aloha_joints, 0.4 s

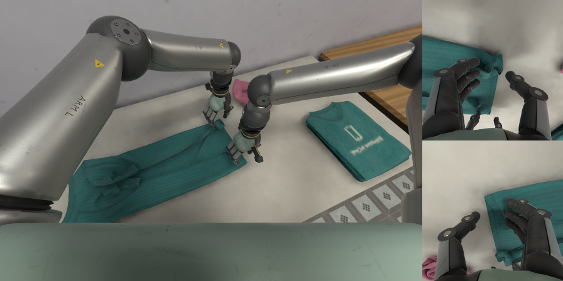R joints 97 29 -116 114 -66 -4 62, 436 -125 50, -1 0 -100, -37 93 1, 47, tips 0 -33 145, 23 32 147, 0 32 147, -23 32 147. L joints 98 -9 -127 58 -60 26 -79, 605 -35 63, -1 0 -100, 49 -87 -1, 47, tips 0 34 145, 23 -32 147, 0 -31 147, -23 -31 147. Torso joints 739. Base. Head 0 58. Camera 125 -2 651, 53 0 -85, 0 -100 0
[1.706, -0.159, -2.217, 1.011, -1.052, 0.457, -1.381, 0.38, 0.000, 0.034, 0.145, 0.023, -0.032, 0.147, 0.000, -0.031, 0.147, -0.023, -0.031, 0.147, 1.687, 0.500, -2.032, 1.998, -1.159, -0.062, 1.084, 0.37, 0.000, -0.033, 0.145, 0.023, 0.032, 0.147, 0.000, 0.032, 0.147, -0.023, 0.032, 0.147, 0.739, 0.000, 0.000, 0.000, -0.002, 1.011]

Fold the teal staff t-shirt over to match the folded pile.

[1.684, -0.164, -2.213, 0.998, -1.051, 0.438, -1.512, 0.37, 0.000, 0.033, 0.145, 0.023, -0.032, 0.147, 0.000, -0.031, 0.147, -0.023, -0.032, 0.147, 1.676, 0.495, -2.039, 1.997, -1.149, -0.082, 1.080, 0.36, 0.000, -0.033, 0.145, 0.023, 0.032, 0.147, 0.000, 0.032, 0.147, -0.023, 0.032, 0.147, 0.739, 0.000, 0.000, 0.000, -0.002, 1.010]
